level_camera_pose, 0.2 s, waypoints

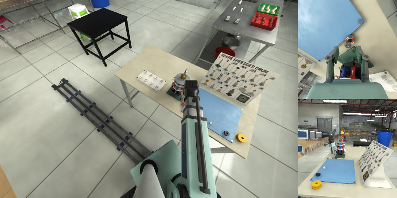R 299 718 395, 18 98 10, -97 19 -17, 49. Base. Camera 783, 0 87 49, 100 0 0
R575679349518598510403519483049 B500500500

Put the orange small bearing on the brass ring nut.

R575681349518598510403520483049
